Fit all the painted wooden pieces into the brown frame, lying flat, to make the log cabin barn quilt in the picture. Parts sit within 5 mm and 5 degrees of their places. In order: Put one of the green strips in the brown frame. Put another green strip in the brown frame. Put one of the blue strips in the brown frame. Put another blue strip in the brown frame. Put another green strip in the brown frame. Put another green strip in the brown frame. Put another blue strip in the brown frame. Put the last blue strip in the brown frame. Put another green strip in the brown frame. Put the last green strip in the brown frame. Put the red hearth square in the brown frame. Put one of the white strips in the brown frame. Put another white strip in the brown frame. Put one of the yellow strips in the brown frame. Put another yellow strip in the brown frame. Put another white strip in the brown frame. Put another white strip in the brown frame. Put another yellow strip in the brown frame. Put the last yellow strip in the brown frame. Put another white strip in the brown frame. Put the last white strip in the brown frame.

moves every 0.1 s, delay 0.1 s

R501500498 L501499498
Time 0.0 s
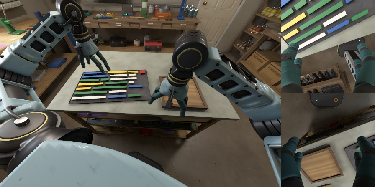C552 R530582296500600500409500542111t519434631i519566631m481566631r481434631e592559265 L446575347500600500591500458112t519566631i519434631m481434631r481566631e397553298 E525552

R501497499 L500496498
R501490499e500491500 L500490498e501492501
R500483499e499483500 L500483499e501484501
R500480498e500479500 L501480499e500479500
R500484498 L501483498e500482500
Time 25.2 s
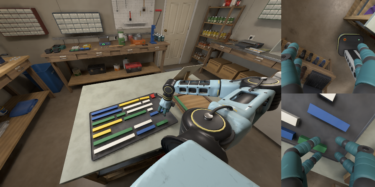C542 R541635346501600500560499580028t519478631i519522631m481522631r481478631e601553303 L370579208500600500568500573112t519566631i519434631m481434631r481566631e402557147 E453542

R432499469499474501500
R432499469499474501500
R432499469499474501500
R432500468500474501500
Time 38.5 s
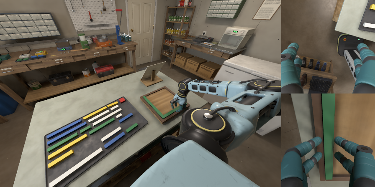C542 R572641360500600499447500585024t519480631i519520631m481521631r481479631e603553298 L370580208500600500568500573112t519566631i519434631m481434631r481566631e402557147 E453542

R501481499i500502500
hold
hold
hold
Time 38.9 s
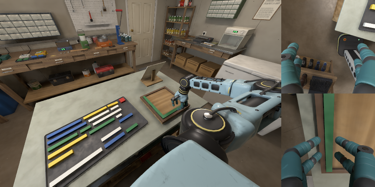C542 R572635360500600500447500585027t519478631i519522631m481521631r481478631e604552296 L370580208500600500568500573112t519566631i519434631m481434631r481566631e402557147 E453542

hold
B500501502
B503507512
B508518529
B512530547
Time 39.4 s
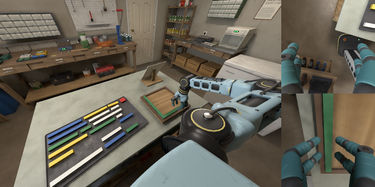C542 R572635360500600499447500585027t519478631i519522631m481521631r481478631e603552296 L370579208500600500568500573112t519566631i519434631m481434631r481566631e401557146 E453542

B514538559
R495497497 B515541563
B514538560
B512531549
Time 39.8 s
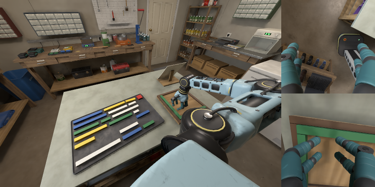C542 R572635359500600499447501585027t519478631i519522631m481521631r481478631e604552296 L370580208500600500568500573112t519566631i519434631m481434631r481566631e403557146 E453542

B508520532
hold
hold
hold
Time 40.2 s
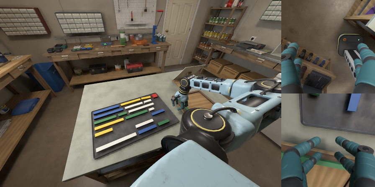C542 R573634360500600500447501585027t519478631i519522631m481521631r481478631e605552297 L371580208501600500568499573112t519566631i519434631m481434631r481566631e404557147 E453542

hold
hold
hold
hold
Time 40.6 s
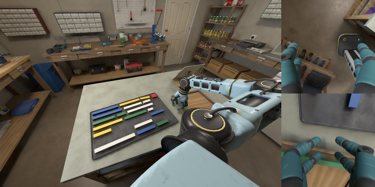C542 R572635360500600499447501585027t519478631i519522631m481521631r481478631e603552296 L370579208500600500568500573112t519566631i519434631m481434631r481566631e402557146 E453542

hold
hold
hold
hold
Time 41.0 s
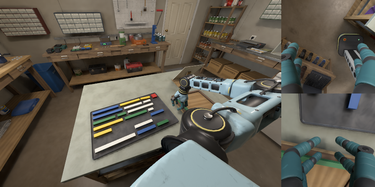C542 R572635360500600499447500585027t519478631i519522631m481521631r481478631e603552296 L370580208500600500568500573112t519566631i519434631m481434631r481566631e402557147 E453542

R485499499
R469499499500501500500
R450500499500502500500
R437500499
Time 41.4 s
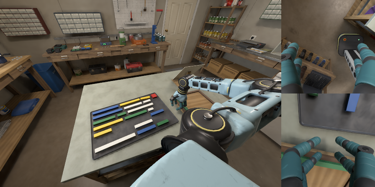C542 R569635360500600499447501585027t519478631i519522631m481521631r481478631e603552298 L370580208500600500568500573112t519566631i519434631m481434631r481566631e402557147 E453542

R429500499500503500500
R425499498500503500500
R424499498
R424499498501503501500
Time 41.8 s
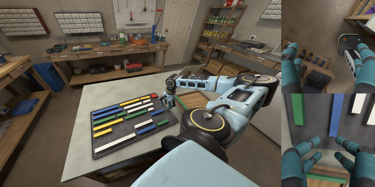C542 R548635360501600499450501587027t519478631i519522631m481521631r481478631e598554308 L370580208500600500568500573112t519566631i519434631m481434631r481566631e402557147 E453542

R424499499501503501500
R424499499501503501500
R424499499500503501500
R424499498500503501500
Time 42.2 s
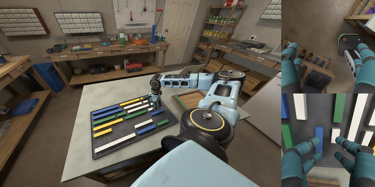C542 R524635360501600500453501588027t519478631i519522631m481521631r481478631e586557322 L370580208500600500568500573112t519566631i519434631m481434631r481566631e402557147 E453542

R424499498
R424499498501503501500e439508531
R424499499
R425499499501503500500
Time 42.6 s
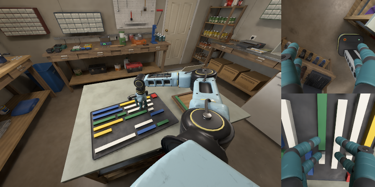C542 R501635360500600499455501589027t519478631i519522631m481521631r481478631e570561333 L371580208500600500568500573112t519566631i519434631m481434631r481566631e403557146 E453542

R425499499
R425500498501503501500
R426502499501503501500
R432507499
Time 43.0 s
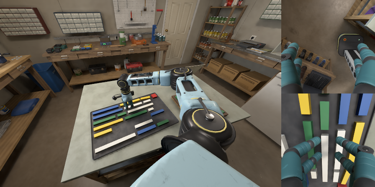C542 R477635360501600499458501591028t519478631i519522631m481521631r481478631e548563339 L371580208500600500568500573112t519566631i519434631m481434631r481566631e403557146 E453542

R450516499501502501500
R470524499
R488521500
R497514500
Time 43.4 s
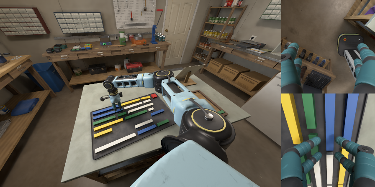C542 R459639360501600499461501592028t519478631i519522631m481521631r481478631e531567339 L371580208500600500568500573112t519566631i519434631m481434631r481566631e403557146 E453542

hold
hold
hold
hold
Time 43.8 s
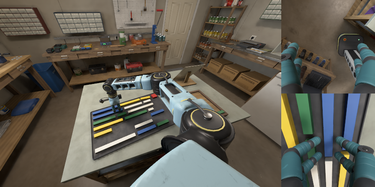C542 R458642360500600500461500592028t519478631i519522631m481521631r481478631e529568338 L371580208500600500568500573112t519566631i519434631m481434631r481566631e403557146 E453542

R502506500
R502512500
R502517500
R501517500e494505498
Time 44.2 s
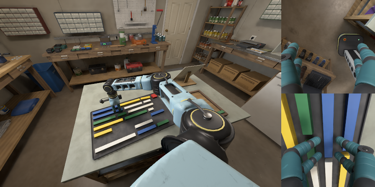C542 R458644360500600500461500592028t519478631i519522631m481521631r481478631e529569338 L371580208500600500568500573112t519566631i519434631m481434631r481566631e403557146 E453542

R501513500
R501507500
hold
hold
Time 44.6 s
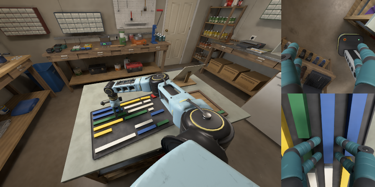C542 R458648360500600500461500592028t519478631i519522631m481521631r481478631e528570337 L371580208500600500568500573112t519566631i519434631m481434631r481566631e403557146 E453542

hold
Rt500504500i500496500m500495500r500504500
hold
Rt500504500i500496500m500495500r500504500
Rt500504500i500496500m500496500r500504500
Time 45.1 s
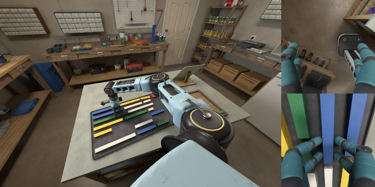C542 R458649360500600500461500592021t519481631i519519631m481518631r481481631e528570337 L371579208500600500568500573112t519566631i519434631m481434631r481566631e403557146 E453542

Rt500502500i500496500m500499500r500501500
Rt500503498i500494498m500493497r500506498
Rt500508497i500488495m500485494r500513495
Rt500512495i500482492m500479491r500519492
R501492500m500481492
R501479499
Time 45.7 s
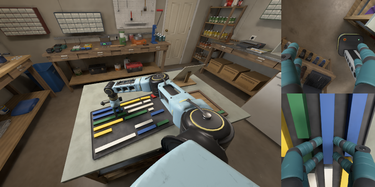C542 R458649360500600500461500592016t519483630i519516630m481516631r481483630e528570337 L371579208500600500568500573112t519566631i519434631m481434631r481566631e403557146 E453542

R508466499500502500500
R520459499500506500500
R538464499500511500500
R555476498500517500500
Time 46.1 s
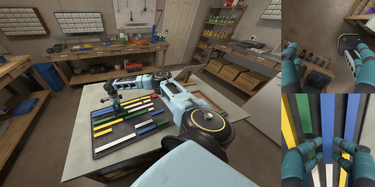C542 R460641360500600500462500593016t519483630i519516630m481516631r481483630e532567339 L371580208500600500568500573112t519566631i519434631m481434631r481566631e403557146 E453542

R567489497499521500500
R573496497499523500500e566491494
R576499497499524500500e568490488
R576500497499525500500
